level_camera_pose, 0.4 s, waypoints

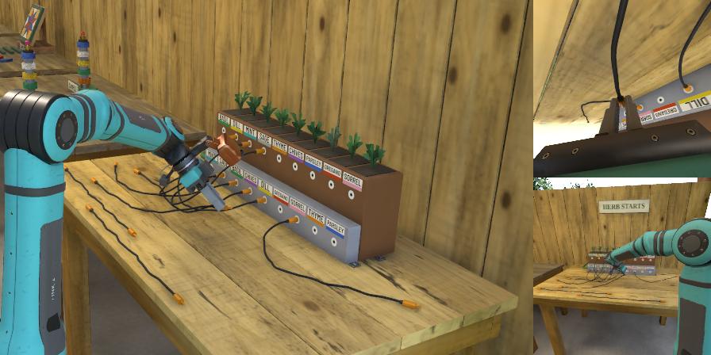R -91 641 1637, 65 76 -6, 8 1 100, 12. Base. Camera 1547, 2 32 95, 100 -5 0
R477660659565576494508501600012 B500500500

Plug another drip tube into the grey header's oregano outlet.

R500665672560575528458500591000
